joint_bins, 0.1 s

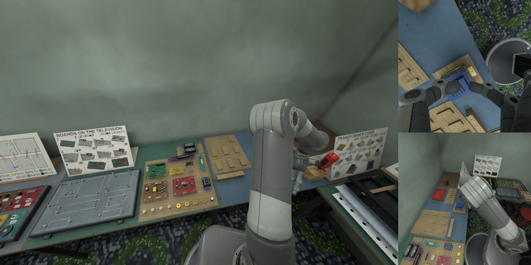R joints -13 43 -54 106 25 65 113, 524 -244 119, -2 1 -100, -98 19 2, 15, tips 0 -21 158, 30 120 161, 0 18 160, -30 121 160. Torso joints 755. Base. Camera 21 173 824, 72 14 -68, 20 -98 0

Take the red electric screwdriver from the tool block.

128 128 128 128 128 128 128 26 128 128 128 128 128 128 128 128 128 128 129 127 128 128 128 128
